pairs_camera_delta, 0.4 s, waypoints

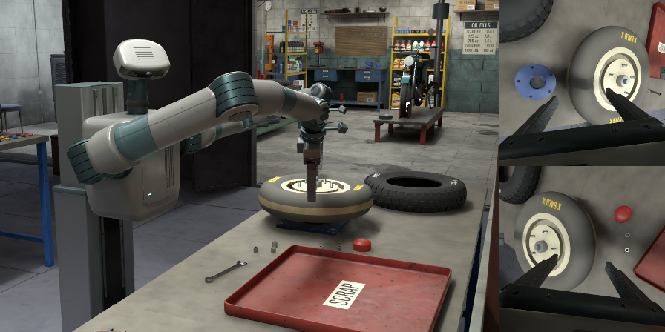R 192 55 1815, 6 82 57, -14 58 -80, 118. L 247 -14 2157, -6 98 -21, -14 -22 -97, 118. Base. Camera 1354, 0 -98 -20

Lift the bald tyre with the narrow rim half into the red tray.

R: position x=+6 y=+66 z=+45 | L: position x=-6 y=+79 z=-16 rotation rx=-0.3 ry=+0.0 rz=+0.4 | base forward=+0 left=+0 turn_left=+0.0
